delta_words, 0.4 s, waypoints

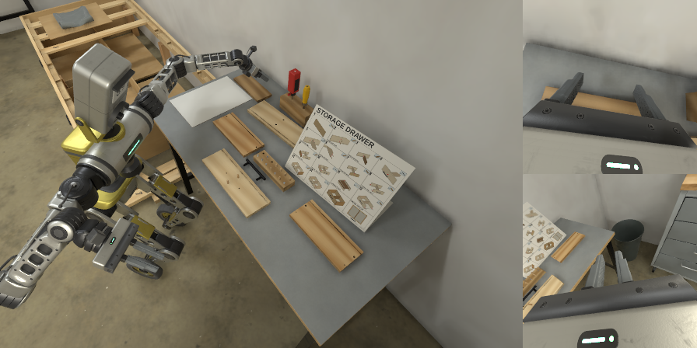R -251 678 245, 86 46 -24, -27 0 -96, 20. L -3 941 1369, 56 73 40, 58 0 -82, 90. Base. Camera 1001, 0 80 60, 100 0 0

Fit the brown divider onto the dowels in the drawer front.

L left 2 up 1 near 2 ccw 5 tipleft 1 open 20 B500500500
